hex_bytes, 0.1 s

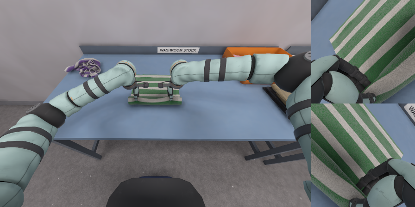R 80 433 369, 1 96 -27, -4 27 96, 13, tips 13 25 105, 18 51 106, 3 51 105. L -103 433 366, 1 96 -27, 3 -27 -96, 9, tips 12 -28 104, 18 -49 105, 3 -50 105. Base. Head 0 40. Camera 1279, 0 80 60, 100 0 0

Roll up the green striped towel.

7FF83F8048A38007FDDD28008008008008008008008008008067B980175A7F57FBE90800800800800800800800800800800800800800800
